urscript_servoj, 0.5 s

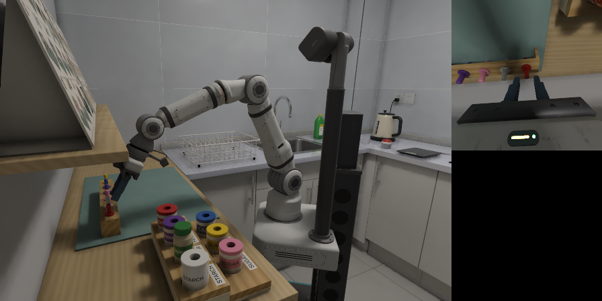R joints -41 21 91 -2 38 4, 552 421 123, 39 32 -86, -62 79 0, 30. Torso joints 340. Base. Camera 84 1053 435, 20 -95 -24, -98 -21 0
servoj([-0.7150, 0.3665, 1.5920, -0.0325, 0.6549, 0.0692])
rq_move(186)
set_torso([0.340])
set_base([0.000, 0.000, 0.0000])

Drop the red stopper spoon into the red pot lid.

servoj([-0.7138, 0.4490, 1.5750, -0.0341, 0.5902, 0.0708])
rq_move(255)
